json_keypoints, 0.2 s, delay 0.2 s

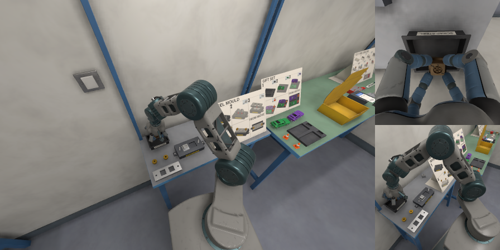R 594 210 74, 28 11 -96, 50 83 24, 37, tips 0 -28 157, 28 0 157, 0 28 157, -28 0 156. Base. Camera 17 145 760, 66 -15 -74, -23 -97 0
{"arm": {"points": [560.7, 197.1, 188.7, 579.5, 186.0, 67.4, 608.0, 233.5, 80.8], "thumb": [0.0, -27.7, 156.7], "index": [28.3, 0.0, 156.7], "middle": [0.0, 28.3, 157.2], "ring": [-27.8, 0.0, 156.4]}, "base": [0.0, 0.0, 0.000]}

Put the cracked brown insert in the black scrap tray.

{"arm": {"points": [592.1, 208.8, 168.1, 583.9, 192.0, 47.7, 606.1, 227.8, 48.6], "thumb": [0.0, -17.4, 152.6], "index": [11.5, 0.0, 149.7], "middle": [0.0, 10.5, 149.3], "ring": [-12.1, 0.0, 149.6]}, "base": [0.2, 0.0, 0.000]}
